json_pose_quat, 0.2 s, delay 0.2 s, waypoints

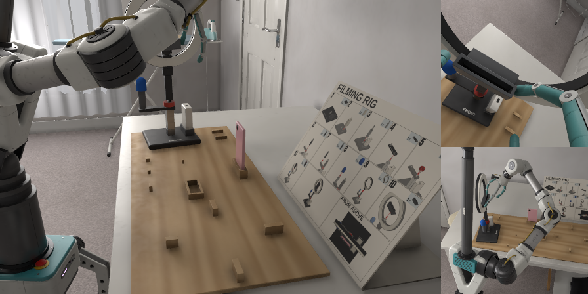R 546 157 327, -22 60 -77, 93 38 3, 110, tips 0 -102 197, 3 3 199, -68 39 200. Base. Camera 707 -1001 476, -3 92 -39, 100 4 0
{"arm": {"position": [0.546, 0.157, 0.327], "rotation": [0.275, -0.519, -0.783, -0.203], "gripper": 0.110, "thumb": [0.000, -0.102, 0.197], "index": [0.003, 0.003, 0.199], "middle": [-0.068, 0.039, 0.200]}, "base": [0.000, 0.000, 0.000]}

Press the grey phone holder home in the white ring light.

{"arm": {"position": [0.541, 0.157, 0.347], "rotation": [0.223, -0.430, -0.852, -0.200], "gripper": 0.113, "thumb": [0.000, -0.101, 0.198], "index": [0.006, 0.003, 0.200], "middle": [-0.068, 0.040, 0.199]}}
